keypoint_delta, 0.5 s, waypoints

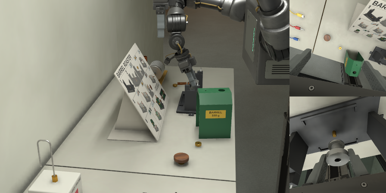R 210 647 1749, 39 92 -8, 21 -1 98, 44. L 47 296 1298, 0 100 0, 8 0 100, 110. Base. Camera 754, -1 38 93, 100 3 0

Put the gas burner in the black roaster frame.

R501535500503498508498499489 L500500501 B500500500
